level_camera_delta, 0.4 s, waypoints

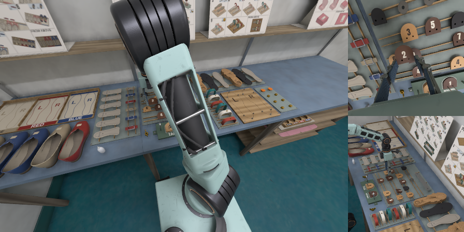R -128 481 521, 0 100 1, 97 0 25, 56. Base. Camera 552, 0 77 64, 100 0 0

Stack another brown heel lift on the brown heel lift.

R629490407499500499489
